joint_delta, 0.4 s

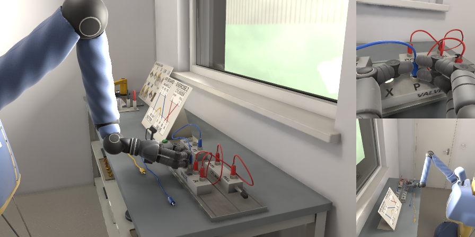R joints 131 11 -146 131 -80 -61 -41, 818 -190 92, 97 -15 -21, -15 -99 2, 4, tips 0 -16 160, 15 9 161, -15 13 161. Torso joints 376. Base. Camera 573 -1284 538, 18 95 -27, 98 -19 -1

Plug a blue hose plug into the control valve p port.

R489498497496492496509496t500520486i500485489m500481489 T499 B500500500
